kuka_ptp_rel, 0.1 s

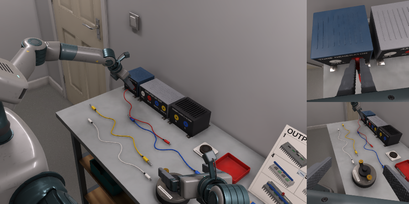R joints 25 60 14 130 -67 84 -8, 451 -279 290, 32 78 -54, 89 -44 -10, 128. L joints 96 52 -112 76 -98 46 30, 811 470 63, 53 0 -85, 0 -100 0, 10. Torso joints 694. Base. Camera -30 -678 974, 54 61 -58, 77 -64 3

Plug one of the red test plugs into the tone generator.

L: PTP_REL {A1 -0.03, A2 -0.14, A3 0.03, A4 -0.24, A5 0.01, A6 0.01, A7 -0.02}
L: GRIP(0.2)
SET_base({forward -0.3, left -0.1, turn_left 0.05})
